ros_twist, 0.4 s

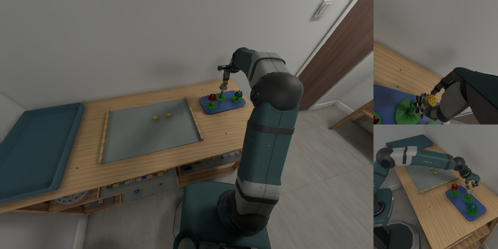R 731 10 147, 0 0 -100, 100 -1 0, 17, tips 13 23 125, 18 64 126, 7 45 70. Camera 14 181 615, 60 6 -80, 10 -99 0

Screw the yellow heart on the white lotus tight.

twist: {linear: {x: 0.000, y: -0.001, z: 0.000}, angular: {x: 0.00, y: 0.00, z: 0.00}}
gripper: {position: 0.000}
thumb: {thumb_x: -0.010, thumb_y: 0.030, thumb_z: -0.002}
index: {index_x: 0.014, index_y: -0.029, index_z: -0.004}
middle: {middle_x: 0.000, middle_y: 0.000, middle_z: 0.000}
